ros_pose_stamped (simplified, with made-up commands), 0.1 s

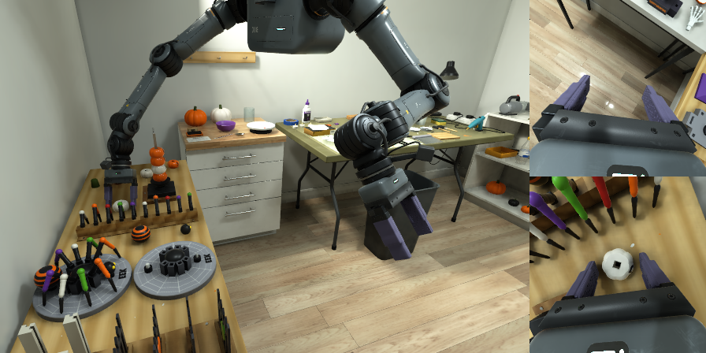R 567 -211 763, 23 40 -89, 86 -51 0, 73. L 237 631 979, -9 64 -77, 99 14 0, 94. Base. Camera 715 817 1297, -55 -72 -42, -80 60 2
right_pose: {position: {x: 0.5669, y: -0.2105, z: 0.7630}, orientation: {x: -0.845, y: -0.481, z: -0.204, w: 0.118}}
right_gripper: {position: 0.0735}
left_pose: {position: {x: 0.2366, y: 0.6306, z: 0.9793}, orientation: {x: -0.617, y: -0.708, z: -0.224, w: 0.259}}
left_gripper: {position: 0.0940}
base: {forward: 0.0000, left: 0.0000, turn_left: 0.000}

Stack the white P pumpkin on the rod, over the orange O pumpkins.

right_pose: {position: {x: 0.5676, y: -0.2097, z: 0.7596}, orientation: {x: -0.845, y: -0.481, z: -0.204, w: 0.117}}
right_gripper: {position: 0.0475}
left_pose: {position: {x: 0.2365, y: 0.6304, z: 0.9791}, orientation: {x: -0.617, y: -0.709, z: -0.224, w: 0.259}}
base: {forward: -0.0001, left: 0.0000, turn_left: 0.000}
